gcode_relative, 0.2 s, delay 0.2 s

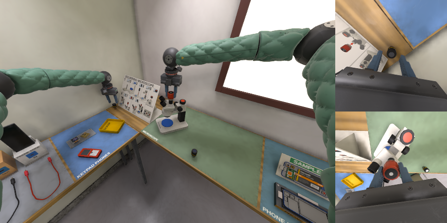R 751 -13 252, 0 0 -100, -37 -93 1, 40. L 945 468 78, 0 0 -100, 3 100 0, 49. Base. Head 0 37. Camera 150 3 584, 79 1 -61, 1 -100 0

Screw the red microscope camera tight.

T1 G91 G1 X0.4 Y0.0 Z-0.3 A0.0 B0.0 C0.0 S34.2
T2 G91 G1 X0.4 Y0.0 Z-0.4
